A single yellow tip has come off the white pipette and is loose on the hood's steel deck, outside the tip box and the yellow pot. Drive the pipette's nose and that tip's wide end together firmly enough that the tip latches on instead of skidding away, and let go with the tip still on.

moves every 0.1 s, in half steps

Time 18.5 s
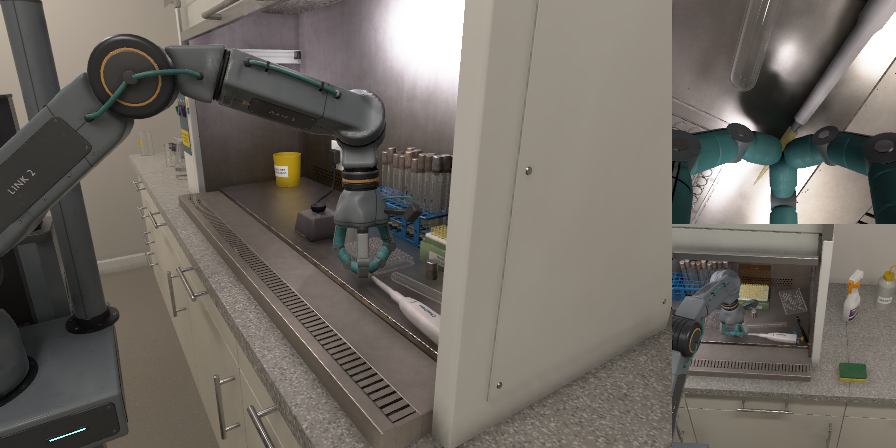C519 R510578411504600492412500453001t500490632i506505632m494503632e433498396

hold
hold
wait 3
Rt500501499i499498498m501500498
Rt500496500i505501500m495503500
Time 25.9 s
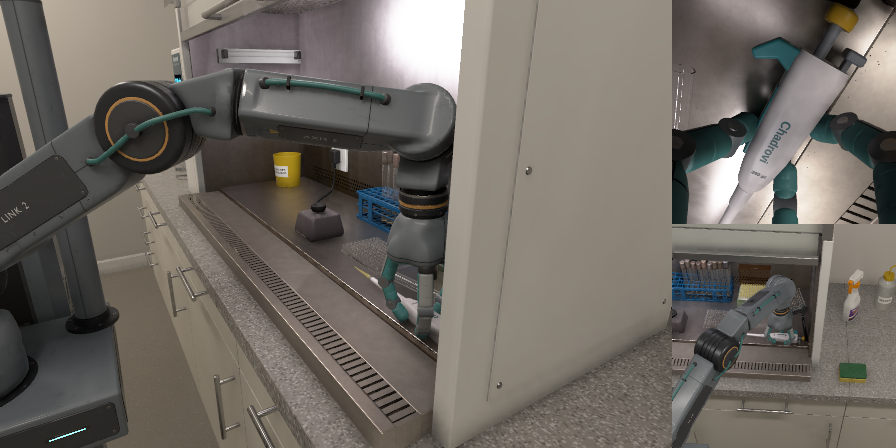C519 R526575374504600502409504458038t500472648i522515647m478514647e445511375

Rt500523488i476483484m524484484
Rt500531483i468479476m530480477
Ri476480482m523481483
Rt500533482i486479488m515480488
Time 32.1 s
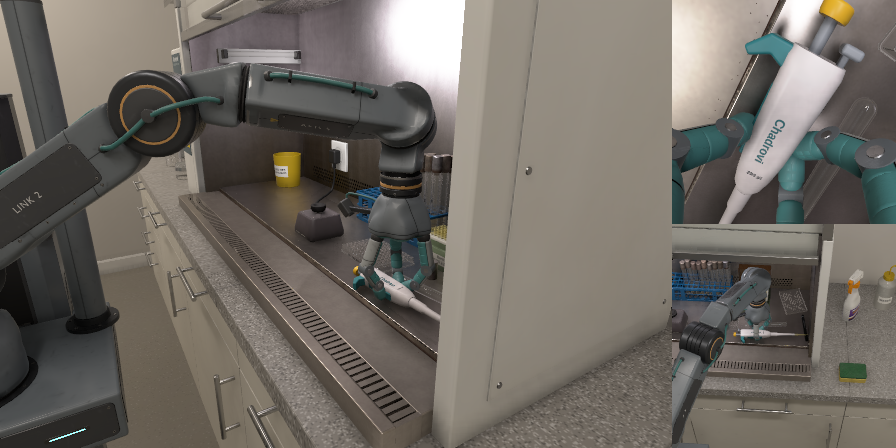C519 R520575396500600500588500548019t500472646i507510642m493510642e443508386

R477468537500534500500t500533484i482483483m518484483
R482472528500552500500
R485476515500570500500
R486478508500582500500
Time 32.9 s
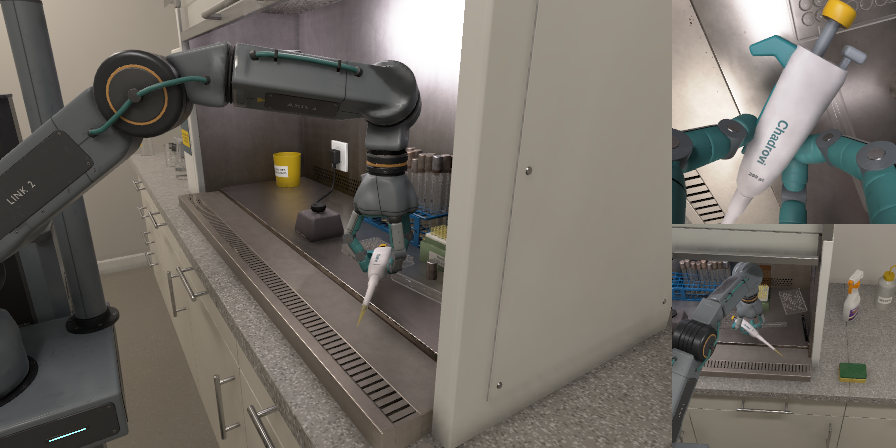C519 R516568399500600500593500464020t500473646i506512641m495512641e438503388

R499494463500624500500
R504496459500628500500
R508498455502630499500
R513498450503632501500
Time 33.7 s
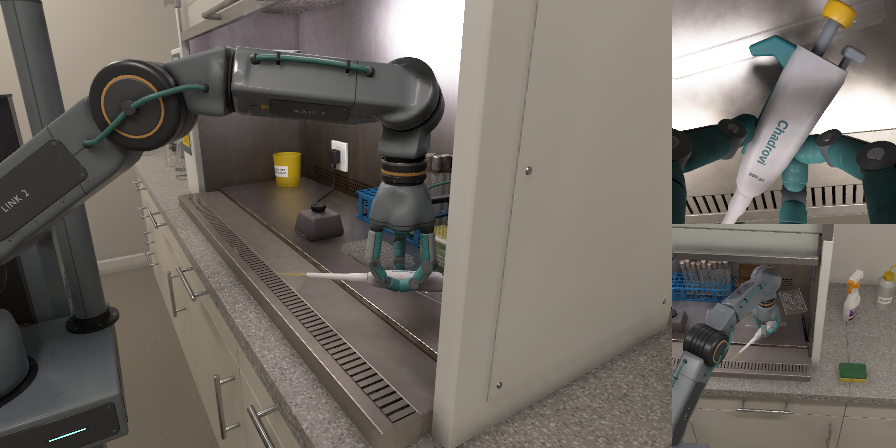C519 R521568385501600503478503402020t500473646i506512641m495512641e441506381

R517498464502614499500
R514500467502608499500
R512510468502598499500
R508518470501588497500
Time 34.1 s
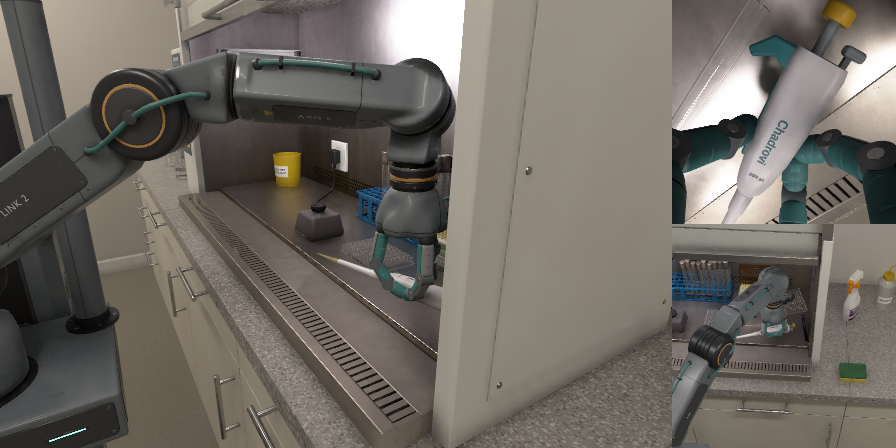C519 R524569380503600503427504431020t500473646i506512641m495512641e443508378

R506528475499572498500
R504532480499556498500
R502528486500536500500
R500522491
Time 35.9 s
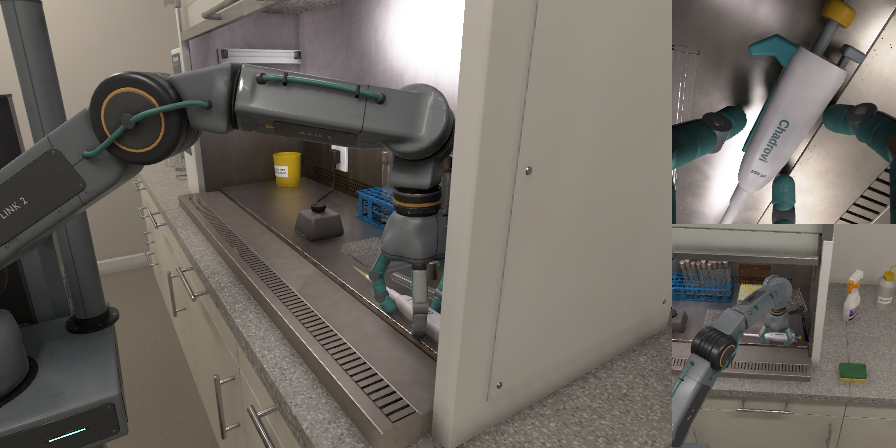C519 R525576376504600502410504458059t500463647i533519647m467519647e444509376

R498480501i498499500
R497462499
R493448499t500494500i504503500m495503500
R470442500i505503500
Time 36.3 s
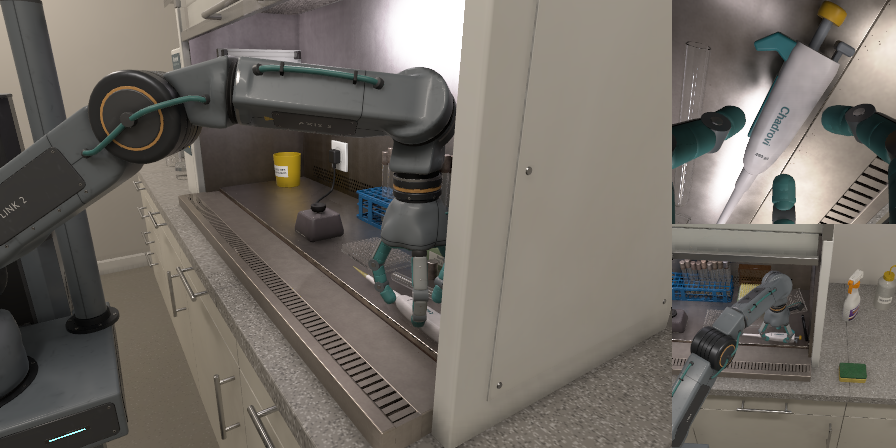C519 R524570377504600502410504458062t500460647i534519647m466520647e443508376

R440446503
R410456505
R391470505
R381478507
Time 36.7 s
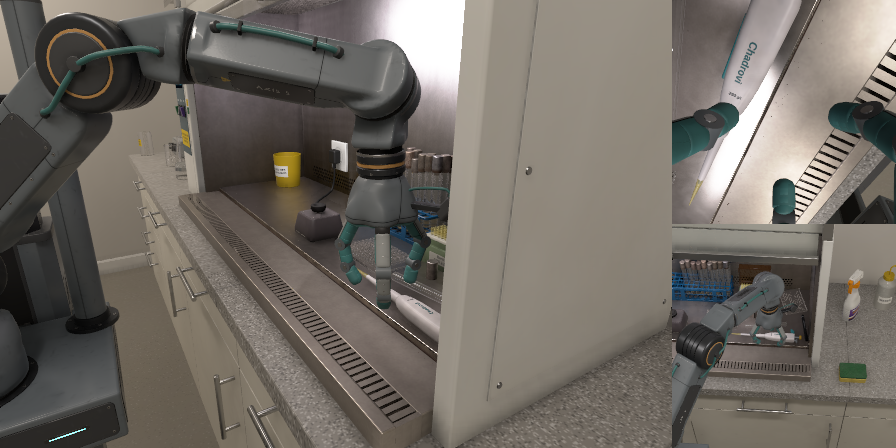C519 R511564377504600502410505457069t500457647i537521647m463521647e432495376

R376482507
R376484507
R375484505
R377486504
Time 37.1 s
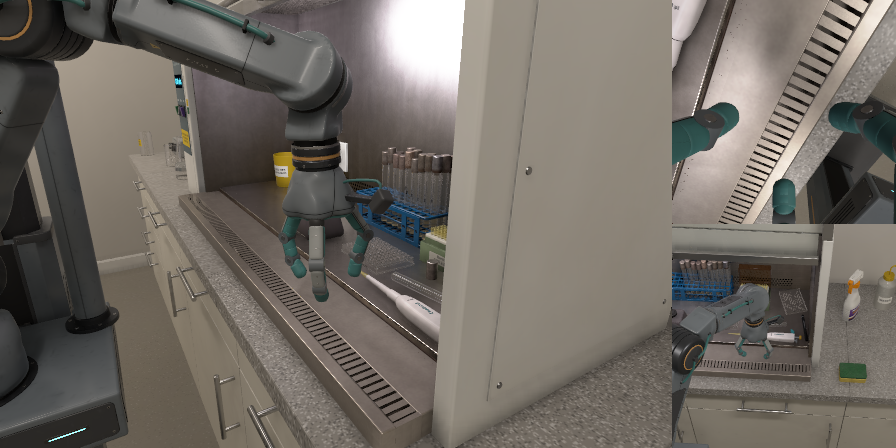C519 R492561378504600502410505458069t500457647i537521647m463521647e415480377

R380484505
R391486505
R404488506
R429492503
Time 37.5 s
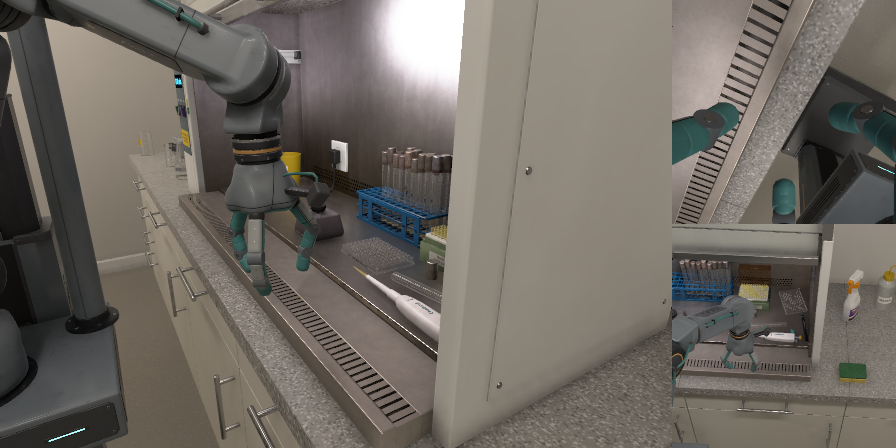C519 R474559378504600502410505458069t500457647i537521647m463521647e398472377

R451494502
R473496499
R487496499
hold
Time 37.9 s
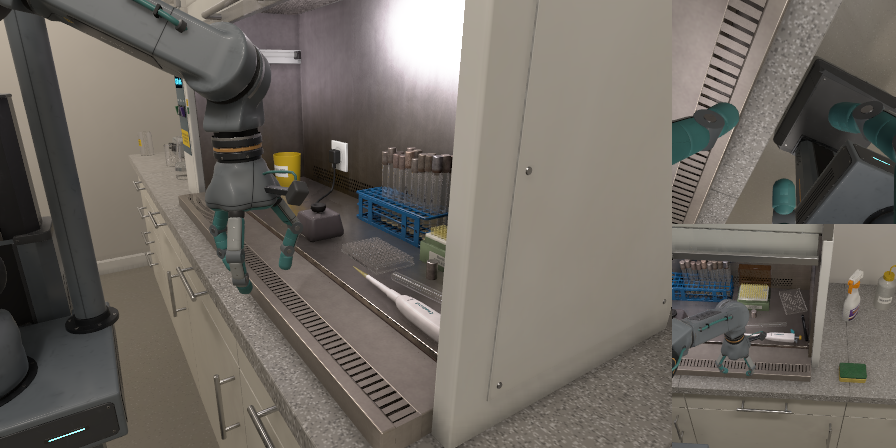C519 R470559379504600502410504457069t500457647i537521647m463521647e393470377

hold
hold
hold
hold
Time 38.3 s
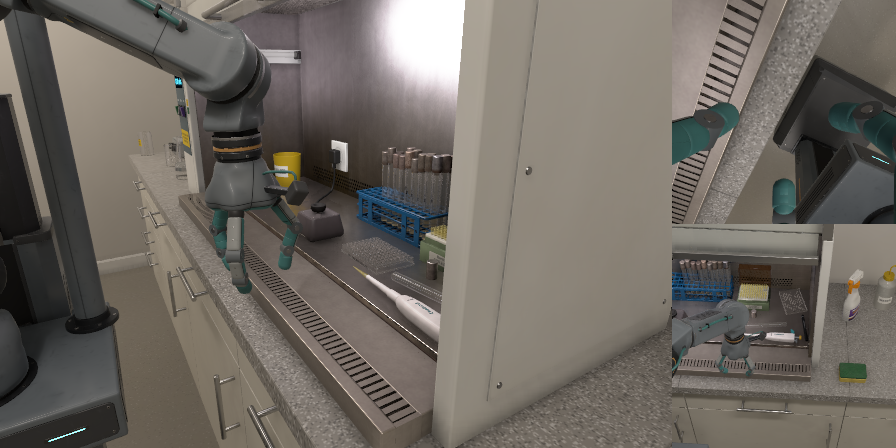C519 R470559379504600502410504457069t500457647i537521647m463521647e393470377

hold
hold
hold
hold
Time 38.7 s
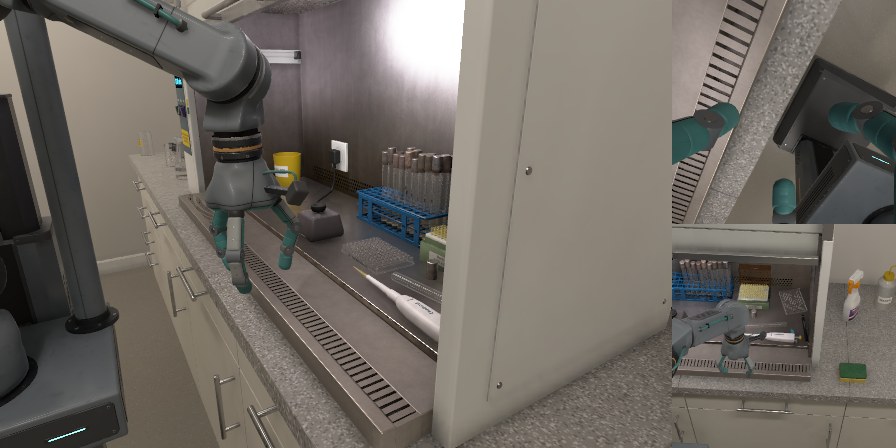C519 R470559379504600502410504457069t500457647i537521647m463521647e393470377

done
